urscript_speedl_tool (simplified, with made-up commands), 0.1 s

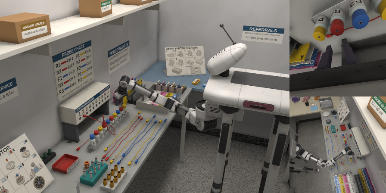R -196 955 1907, -26 91 33, -57 13 -81, 29. Base. Camera 1934, 0 43 90, 100 0 0

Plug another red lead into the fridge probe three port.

speedl(in_tool([-0.044, -0.053, 0.053, -0.19, 0.17, 1.14]), a=5)
rq_move(188)
set_base([0.000, 0.000, 0.00])
